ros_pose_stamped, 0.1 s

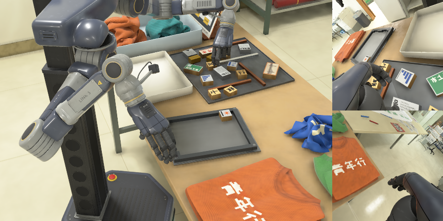R 302 -439 267, 0 0 -100, 82 -57 0, 96, tips 15 -12 123, 21 106 124, 4 106 125, -13 107 122, -28 104 102. L 425 325 96, 0 -1 -100, 20 98 -1, 48, tips 15 -15 124, 24 -78 125, 7 -78 125, -10 -40 66, -22 -39 60. Base. Camera 497 -1331 1063, -15 79 -60, 99 16 -4
right_pose: {position: {x: 0.3022, y: -0.4392, z: 0.2666}, orientation: {x: -0.887, y: -0.462, z: -0.001, w: 0.002}}
right_gripper: {position: 0.0960}
right_thumb: {thumb_x: 0.0150, thumb_y: -0.0121, thumb_z: 0.1231}
right_index: {index_x: 0.0211, index_y: 0.1057, index_z: 0.1242}
right_middle: {middle_x: 0.0040, middle_y: 0.1063, middle_z: 0.1253}
right_ring: {ring_x: -0.0125, ring_y: 0.1067, ring_z: 0.1216}
right_little: {little_x: -0.0281, little_y: 0.1044, little_z: 0.1022}
left_pose: {position: {x: 0.4248, y: 0.3247, z: 0.0964}, orientation: {x: 0.103, y: 0.995, z: -0.005, w: 0.000}}
left_gripper: {position: 0.0484}
left_thumb: {thumb_x: 0.0152, thumb_y: -0.0148, thumb_z: 0.1244}
left_index: {index_x: 0.0236, index_y: -0.0782, index_z: 0.1254}
left_middle: {middle_x: 0.0066, middle_y: -0.0782, middle_z: 0.1252}
left_ring: {ring_x: -0.0098, ring_y: -0.0403, ring_z: 0.0656}
left_little: {little_x: -0.0215, little_y: -0.0386, little_z: 0.0597}
base: {forward: 0.0000, left: 0.0000, turn_left: 0.000}

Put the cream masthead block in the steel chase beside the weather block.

right_pose: {position: {x: 0.3022, y: -0.4391, z: 0.2664}, orientation: {x: -0.887, y: -0.462, z: -0.001, w: 0.001}}
right_ring: {ring_x: -0.0126, ring_y: 0.1067, ring_z: 0.1216}
left_pose: {position: {x: 0.4157, y: 0.3834, z: 0.0956}, orientation: {x: 0.003, y: 1.000, z: -0.002, w: -0.001}}
left_gripper: {position: 0.0483}
left_thumb: {thumb_x: 0.0151, thumb_y: -0.0152, thumb_z: 0.1243}
left_middle: {middle_x: 0.0065, middle_y: -0.0780, middle_z: 0.1252}
left_ring: {ring_x: -0.0099, ring_y: -0.0404, ring_z: 0.0654}
left_little: {little_x: -0.0213, little_y: -0.0386, little_z: 0.0597}
